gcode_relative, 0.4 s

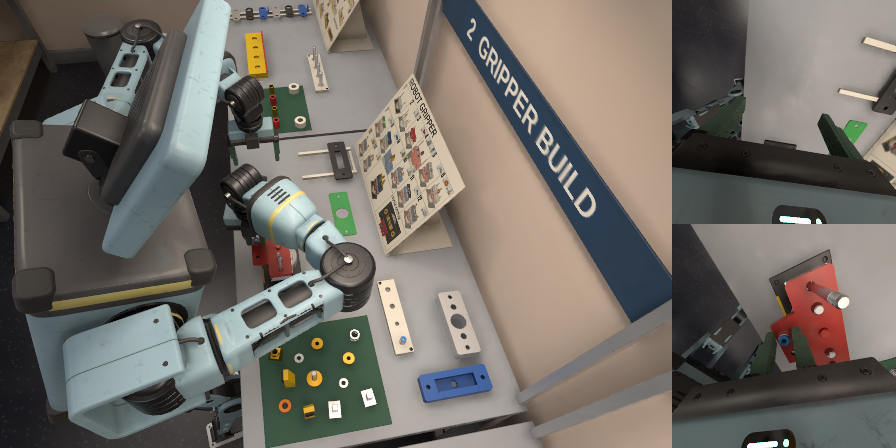R 277 77 87, 0 -1 -100, 91 -41 0, 23. L 358 304 129, 0 0 -100, 97 -25 0, 102. Base. Camera 204 -510 971, 26 51 -82, 91 -41 3

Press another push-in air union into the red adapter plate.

T1 G91 G1 X0.0 Y0.0 Z15.1
